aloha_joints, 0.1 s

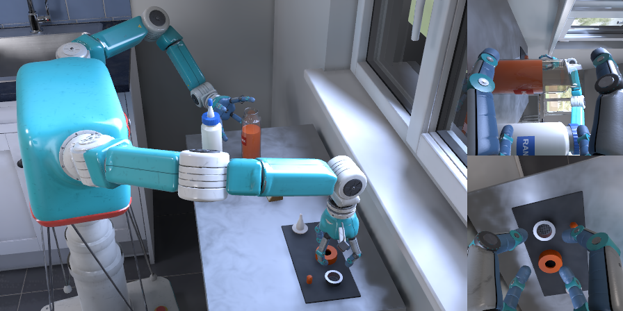R joints 101 79 -113 65 -62 76 67, 521 -555 99, 1 0 -100, -35 94 0, 58, tips 0 -36 123, 35 0 123, 0 35 123, -35 0 123. L joints 94 52 -122 99 -105 -52 58, 507 60 107, 24 -97 4, 68 20 71, 126, tips 0 73 123, 73 0 123, 0 -73 123, -73 0 123. Torso joints 325. Base. Camera 35 -1300 968, 26 78 -57, 94 -33 -2
[1.649, 0.903, -2.137, 1.720, -1.841, -0.900, 1.019, 1.00, 0.000, 0.073, 0.123, 0.073, 0.000, 0.123, 0.000, -0.073, 0.123, -0.073, 0.000, 0.123, 1.769, 1.381, -1.967, 1.128, -1.083, 1.321, 1.175, 0.46, 0.000, -0.036, 0.123, 0.035, 0.000, 0.123, 0.000, 0.035, 0.123, -0.035, 0.000, 0.123, 0.325, 0.000, 0.000, 0.000]

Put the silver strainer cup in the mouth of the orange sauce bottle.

[1.667, 0.857, -2.190, 1.614, -1.982, -0.977, 1.180, 1.00, 0.000, 0.073, 0.123, 0.073, 0.000, 0.123, 0.000, -0.073, 0.123, -0.073, 0.000, 0.123, 1.736, 1.369, -1.961, 1.115, -1.079, 1.296, 1.140, 0.46, 0.000, -0.036, 0.123, 0.035, 0.000, 0.123, 0.000, 0.036, 0.123, -0.036, 0.000, 0.123, 0.325, 0.000, 0.000, 0.000]
